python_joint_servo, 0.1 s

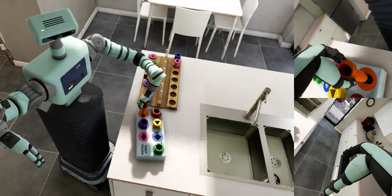R joints -17 106 70 92 149 -127 60, 314 -466 502, 0 0 -100, 100 0 0, 81, tips 13 -10 103, 18 89 104, 3 90 105. L joints 45 43 -28 101 124 -107 -11, 427 136 147, 0 0 -100, 11 99 0, 43, tips 13 -10 104, 20 -65 105, 5 -66 105. Torso joints 355. Base. Camera 728 -578 1160, -24 59 -77, 89 46 8
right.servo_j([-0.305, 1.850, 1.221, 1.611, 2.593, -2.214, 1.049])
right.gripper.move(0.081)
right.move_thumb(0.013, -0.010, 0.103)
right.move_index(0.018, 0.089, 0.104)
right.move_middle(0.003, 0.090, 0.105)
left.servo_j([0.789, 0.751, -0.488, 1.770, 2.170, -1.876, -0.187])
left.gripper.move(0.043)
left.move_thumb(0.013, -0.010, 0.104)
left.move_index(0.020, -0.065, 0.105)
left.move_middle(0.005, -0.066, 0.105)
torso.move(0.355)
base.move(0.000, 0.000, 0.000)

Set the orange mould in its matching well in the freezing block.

left.servo_j([0.769, 0.742, -0.488, 1.768, 2.145, -1.866, -0.206])
left.gripper.move(0.028)
left.move_thumb(0.013, -0.024, 0.103)
left.move_index(0.019, -0.057, 0.104)
left.move_middle(0.005, -0.058, 0.103)
